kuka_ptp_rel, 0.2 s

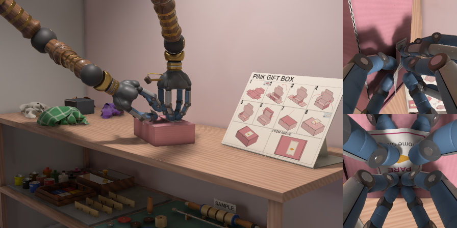R joints 23 86 -126 69 99 -54 11, 779 -175 93, 0 0 -100, 83 55 0, 12, tips 0 -16 179, 16 0 179, 0 16 179, -16 0 178. L joints 14 52 -109 92 -11 -73 -39, 702 -155 114, 84 -17 -52, 50 62 61, 25, tips 0 21 179, 21 0 179, 1 -24 178, -20 0 179. Torso joints 493. Base. Camera -233 -1665 373, 55 82 -15, 83 -56 0

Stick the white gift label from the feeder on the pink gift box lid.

R: GRIP(19.3)
R: SET_middle({middle_x 0.6, middle_y 0.9, middle_z 0.2})
L: GRIP(26.5)
L: SET_middle({middle_x -1.4, middle_y -0.3, middle_z 0.9})
